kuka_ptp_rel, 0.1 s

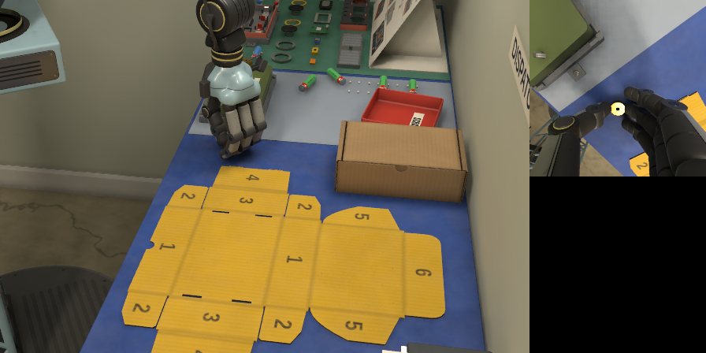R joints 15 36 -11 135 34 11 14, 464 -186 847, 0 0 -100, 31 -95 0, 21, tips 0 -23 176, 30 19 178, 0 21 179, -30 19 178. Torso joints 552. Base. Camera 14 -1348 1610, 34 75 -57, 91 -41 0

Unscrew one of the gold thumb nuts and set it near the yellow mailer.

GRIP(6.3)
